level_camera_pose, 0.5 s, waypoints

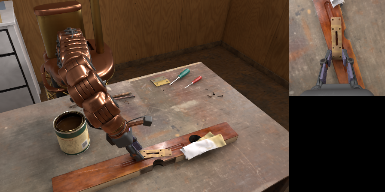R -17 645 498, 44 90 6, 12 0 -99, 30. Camera 697, 0 63 78, 100 -1 0
R496661374544590506512500401030

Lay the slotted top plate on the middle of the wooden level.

R496661374544590506512500401044
